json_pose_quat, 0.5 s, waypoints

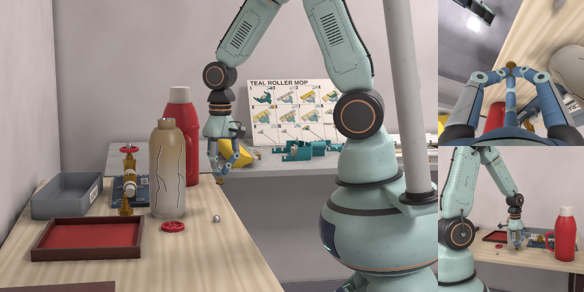R 299 -112 878, 0 0 -100, 100 7 0, 4, tips 0 -10 146, 9 5 146, -8 4 146. Base. Camera 373 1413 1227, -5 -98 -18, -100 5 0
{"arm": {"position": [0.299, -0.112, 0.878], "rotation": [0.001, -0.683, -0.730, -0.001], "gripper": 0.004, "thumb": [0.000, -0.010, 0.146], "index": [0.009, 0.005, 0.146], "middle": [-0.008, 0.004, 0.146]}, "base": [0.000, 0.000, 0.000]}

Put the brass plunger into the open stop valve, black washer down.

{"arm": {"position": [0.326, -0.147, 0.942], "rotation": [0.003, -0.748, -0.663, 0.001], "gripper": 0.000, "thumb": [0.000, -0.005, 0.144], "index": [0.003, 0.002, 0.142], "middle": [-0.001, 0.000, 0.142]}}
